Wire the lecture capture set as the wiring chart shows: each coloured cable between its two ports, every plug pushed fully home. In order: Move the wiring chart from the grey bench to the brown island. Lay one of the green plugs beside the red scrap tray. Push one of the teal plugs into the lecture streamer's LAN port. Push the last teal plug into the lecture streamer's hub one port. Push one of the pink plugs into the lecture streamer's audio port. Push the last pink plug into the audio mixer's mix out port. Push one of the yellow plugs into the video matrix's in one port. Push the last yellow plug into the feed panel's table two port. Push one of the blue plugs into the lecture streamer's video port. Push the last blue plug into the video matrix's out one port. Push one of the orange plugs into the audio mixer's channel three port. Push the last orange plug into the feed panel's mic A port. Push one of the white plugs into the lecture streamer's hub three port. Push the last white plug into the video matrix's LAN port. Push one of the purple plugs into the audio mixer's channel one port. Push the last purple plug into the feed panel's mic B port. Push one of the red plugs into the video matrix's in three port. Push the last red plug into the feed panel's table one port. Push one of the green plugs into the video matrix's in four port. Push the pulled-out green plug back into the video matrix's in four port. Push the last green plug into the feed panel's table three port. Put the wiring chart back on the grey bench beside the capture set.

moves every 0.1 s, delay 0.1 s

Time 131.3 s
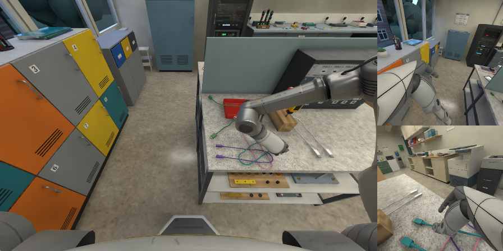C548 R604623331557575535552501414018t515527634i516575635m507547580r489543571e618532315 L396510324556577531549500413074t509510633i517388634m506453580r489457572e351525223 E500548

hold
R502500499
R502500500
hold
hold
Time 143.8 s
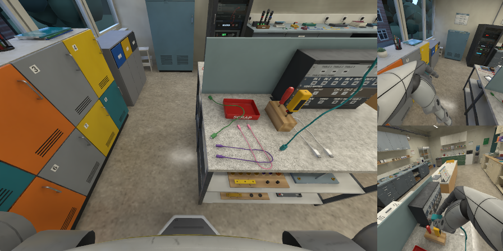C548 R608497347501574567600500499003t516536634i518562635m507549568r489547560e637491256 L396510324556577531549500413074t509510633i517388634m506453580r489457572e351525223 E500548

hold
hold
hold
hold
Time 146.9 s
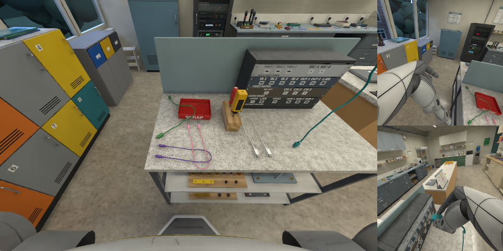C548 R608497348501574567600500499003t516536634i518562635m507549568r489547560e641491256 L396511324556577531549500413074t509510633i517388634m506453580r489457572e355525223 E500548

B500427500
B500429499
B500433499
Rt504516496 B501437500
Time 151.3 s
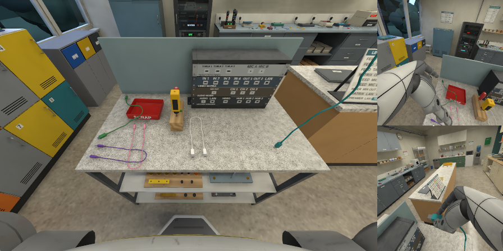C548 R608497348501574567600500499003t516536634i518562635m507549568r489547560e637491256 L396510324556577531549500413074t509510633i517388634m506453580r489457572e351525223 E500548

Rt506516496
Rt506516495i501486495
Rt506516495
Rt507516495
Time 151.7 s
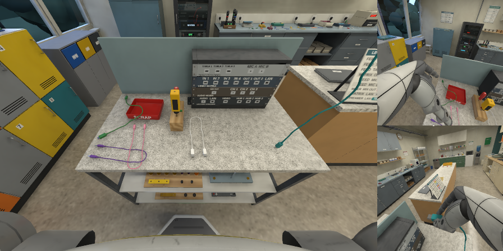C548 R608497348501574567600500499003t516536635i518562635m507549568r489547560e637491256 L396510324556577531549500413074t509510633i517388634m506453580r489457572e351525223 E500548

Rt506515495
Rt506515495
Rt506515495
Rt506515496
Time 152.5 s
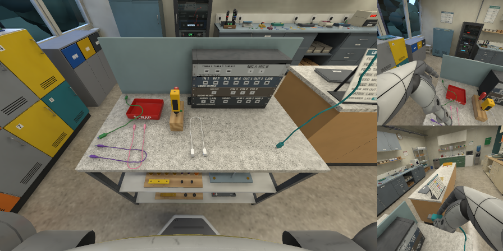C548 R608497348501574567600500499003t516536635i517563635m507549568r489547560e637491256 L396510324556577531549500413074t509510633i517388634m506453580r489457572e351525223 E500548

Rt506515495
Rt506515496
Rt506515496
Rt506515496
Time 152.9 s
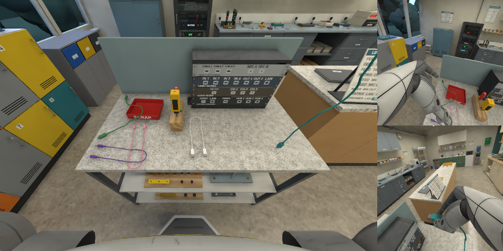C548 R608497348501574567600500499003t516536635i517563635m507549568r489547560e637491256 L396510324556577531549500413074t509510633i517388634m506453580r489457572e351525223 E500548

Rt506515495
Rt506515495
Rt506515495
Rt506515496
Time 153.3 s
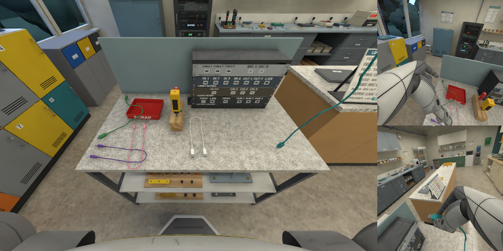C548 R608497348501574567600500499003t516536635i517563635m507549568r489547560e637491256 L396510324556577531549500413074t509510633i517388634m506453580r489457572e351525223 E500548

Rt506515496
Rt506515496
Rt506515495
Rt506515495
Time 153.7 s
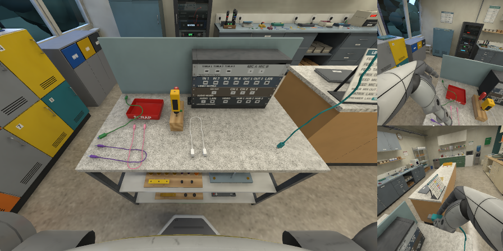C548 R608497348501574567600500499003t516536635i517563635m507549568r489547560e637491256 L396510324556577531549500413074t509510633i517388634m506453580r489457572e351525223 E500548

Rt506515495
Rt506515496
Rt506515496
Rt505515496
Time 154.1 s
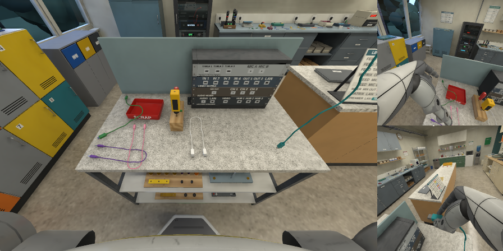C548 R608497348501574567600500499003t516536634i517563635m507549568r489547560e637491256 L396510324556577531549500413074t509510633i517388634m506453580r489457572e351525223 E500548

Rt506515495
Rt505515495
Rt505515495
Rt505515496i502485495
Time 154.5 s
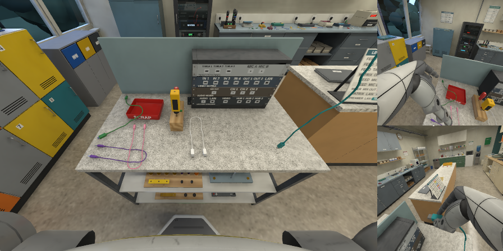C548 R608497348501574567600500499003t516536634i517563635m507549568r489547560e637491256 L396510324556577531549500413074t509510633i517388634m506453580r489457572e351525223 E500548

Rt505515496
Rt505514495
Rt505515495
Rt505515495
Rt505514496i503484494
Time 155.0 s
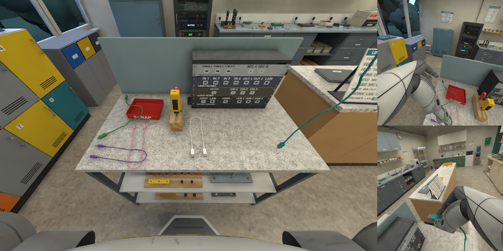C548 R608497348501574567600500499003t516536634i517563635m507549568r489547560e637491256 L396510324556577531549500413074t509510633i517388634m506453580r489457572e351525223 E500548

Rt505514496
Rt505514496
Rt505515496
Rt505515496
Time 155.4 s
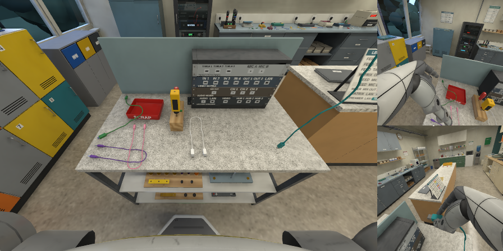C548 R608497348501574567600500499003t516536634i518563635m507549568r489547560e637491256 L396510324556577531549500413074t509510633i517388634m506453580r489457572e351525223 E500548

Rt505515495
Rt505515495
Rt505515495
Rt505515496
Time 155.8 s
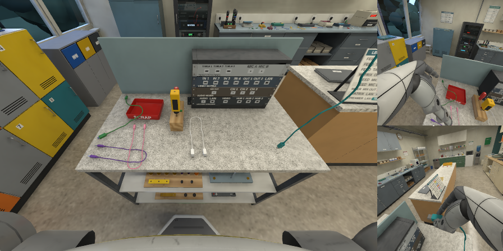C548 R608497348501574567600500499003t516536634i518563635m507549568r489547560e637491256 L396510324556577531549500413074t509510633i517388634m506453580r489457572e351525223 E500548

Rt505515496
Rt505515496
Rt505515495
Rt505515495
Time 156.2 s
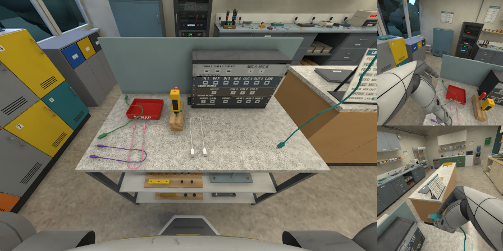C548 R608497348501574567600500499003t516536635i518563635m507549568r489547560e637491256 L396510324556577531549500413074t509510633i517388634m506453580r489457572e351525223 E500548

Rt505515495
Rt505515496
Rt505514496
Rt505514496
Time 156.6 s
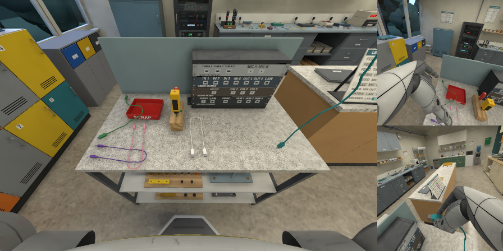C548 R608497348501574567600500499003t516536634i518563635m507549568r489547560e637491256 L396510324556577531549500413074t509510633i517388634m506453580r489457572e351525223 E500548

Rt505515496
Rt505515496
Rt505515496
Rt505515495
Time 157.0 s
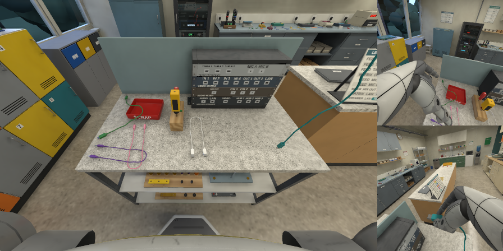C548 R608497348501574567600500499003t516536635i518563635m507549568r489547560e637491256 L396510324556577531549500413074t509510633i517388634m506453580r489457572e351525223 E500548

Rt505515495
Rt505515495
Rt505515496
Rt505514496
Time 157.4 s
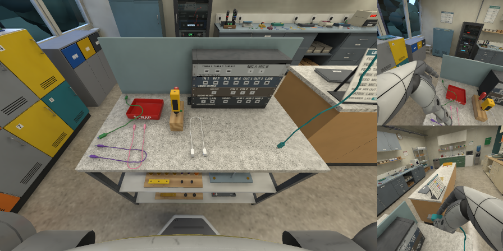C548 R608497348501574567600500499003t516536634i518563635m507549568r489547560e637491256 L396510324556577531549500413074t509510633i517388634m506453580r489457572e351525223 E500548

Rt505514496
Rt505515496
Rt505515496
Rt505515496
Rt505515495
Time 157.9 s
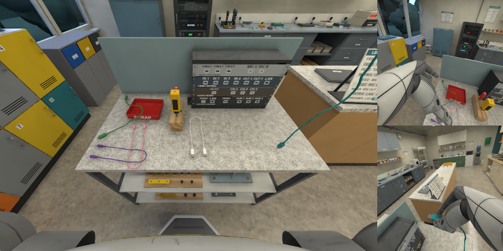C548 R608497348501574567600500499003t516536635i518563635m507549568r489547560e637491256 L396510324556577531549500413074t509510633i517388634m506453580r489457572e351525223 E500548

Rt505515495
Rt505515495
Rt505514496
Rt505514496
Rt505514496
Rt505515496
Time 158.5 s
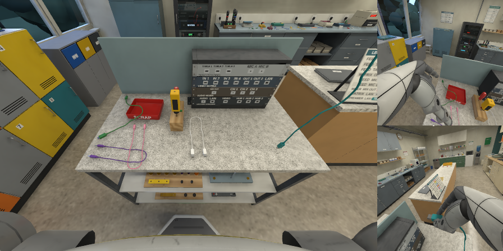C548 R608497348501574567600500499003t516536635i518563635m507549568r489547560e637491256 L396510324556577531549500413074t509510633i517388634m506453580r489457572e351525223 E500548

Rt506515496
Rt506515496
Rt506515496
Rt506515496
Rt506515496
Rt506515495
Rt506515495
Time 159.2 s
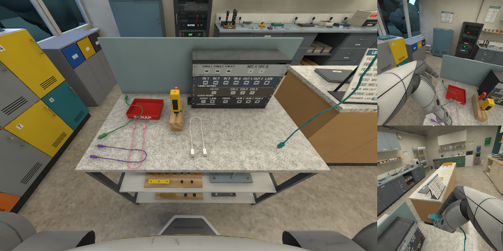C548 R608497348501574567600500499003t516536635i518563635m507549568r489547560e637491256 L396510324556577531549500413074t509510633i517388634m506453580r489457572e351525223 E500548

Rt506515495
Rt506514496
Rt506514496
Rt506514496
Rt506514496
Rt506514496
Rt506514496
Rt506514496
Rt506514496
Rt506514496
Rt506514496
Rt506514496
Rt506514496
Rt506514496
Rt506514496
Rt506514496
R500498497500497500500t506514496
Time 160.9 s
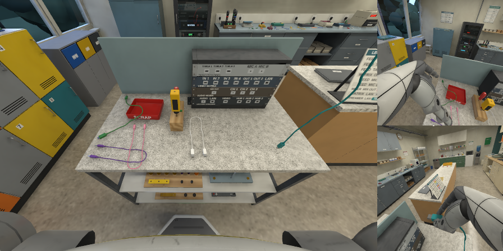C548 R608497348501574567600500499003t516536635i518563635m507549568r489547560e637491256 L396510324556577531549500413074t509510633i517388634m506453580r489457572e351525223 E500548

R500496494500493500500t506514496
R501495493499489500500t506514496
R502496494499485500500t506514496
R503497497499483500500t506514496
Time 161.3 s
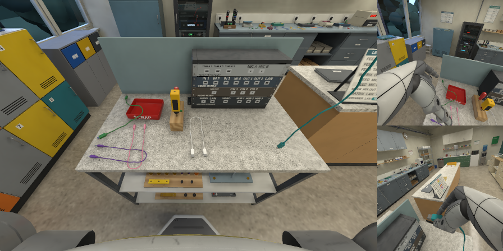C548 R608496346493575566599500510003t516536635i518563635m507549568r489547560e640495252 L396510324556577531549500413074t509510633i517388634m506453580r489457572e351525223 E500548

R502498498499482500500t506516495i503483493
R502497496499480499500t506516495
R501495493499476499500t506516495i502483493
R501495493499476500500t506520494i502480492
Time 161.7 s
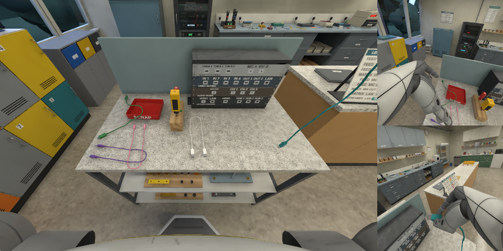C548 R607495345479576561594500533003t516536635i519562635m507549568r489547560e643500249 L396510324556577531549500413074t509510633i517388634m506453580r489457572e351525223 E500548

R502496495499479500500t506523492i503477490
R502497498499481500500t507526490i505475488
R501498499499482500500t507529488i505472486
R500511499499484500500t508532487i505469484
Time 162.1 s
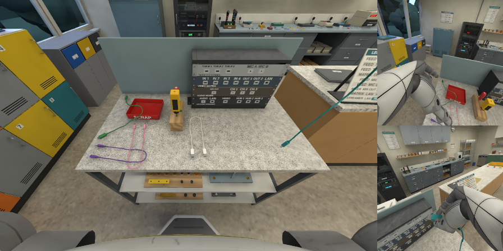C548 R607493343462578550580500561003t516536635i519562635m507549568r489547560e646506245 L396510324556577531549500413074t509510633i517388634m506453580r489457572e351525224 E500548

R500530498499486500500t508532486
R496548501t507529488i505472486
R490558506500499500500t507532486i506470484
R477557516500504500500t507528489i505473487
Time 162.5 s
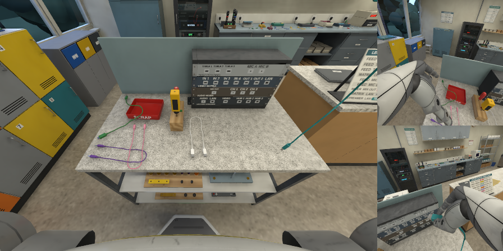C548 R606504343454579541567500574003t516536634i517562635m507549568r489547560e649513240 L396510324556577531549500413074t509510633i517388634m506453580r489457572e351525223 E500548

R463548526500507500500t507530488i505470485
R453538533500507500500t508531487i506469484e487471536 L506503506
R449532536500507500500t508531486e479462545 L517507515499501499500
R449531537500507500500t507532486 L528519523497504496500
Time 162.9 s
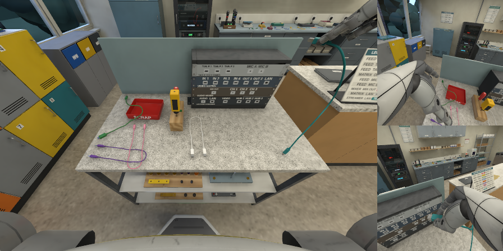C548 R593525354457579544572501569003t516536635i518562635m507549568r489547560e647509247 L397511325556577531549500413074t509510633i517388634m506453580r489457572e351524224 E500548

R451534537500507500500 L535535528495507492500
R453538535501507500500t507531487i506470485 L537546530493509489500
R455540533501508500500 L537551531492509489500
R457544530501510500500e452482564 L537553531492509489500
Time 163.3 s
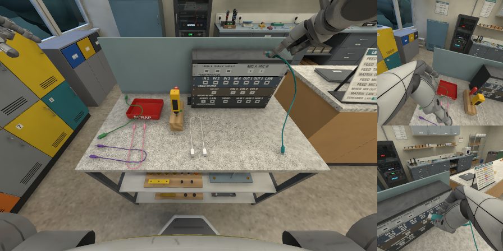C548 R573540370461579548578501562002t516536634i517562635m507549568r489547560e635495269 L411523336565573520541489409074t509510633i517388634m506453580r489457572e351520232 E500548

R460548528501514500500e444488567 L537553530491509489500
R465554523501516499500e442498566 L537554530491508490500
R470559517500517499500e443510563 L536554531491508491500
R476564511500517500500e445521558 L537554531490508491500
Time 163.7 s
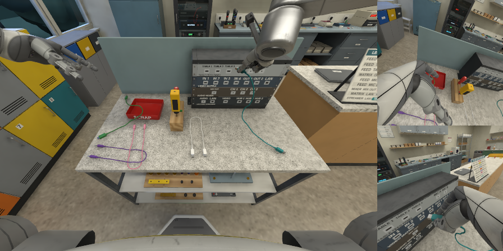C548 R557560382470579554588500548003t516536634i517562635m507549568r489547560e615490296 L427545348576565501526471408074t509510633i517388634m506453580r489457572e352516248 E500548

R481566508501517500500e448530553 L538554530490507491500
R484567506501517500500e450538549 L539555530490506492500
R486567505501517500500e452544544 L538555530490506493500
R486564508500516500500 L536552529490506494500
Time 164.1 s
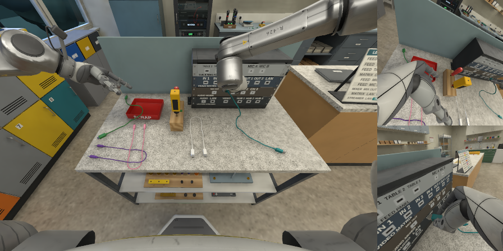C549 R549587386484579559597500525003t516536634i517562635m507549568r489547560e594501317 L443568360583554483511455411074t509510633i517388634m506453580r489457572e356519273 E500548

R487559512500515500500 L533547526490505495500
R488547516500513500500 L529539521493503496500e521526545
R491534518500509500500 L524532517496502498500e519521535
R494522517501505500500 L516520510e513514522
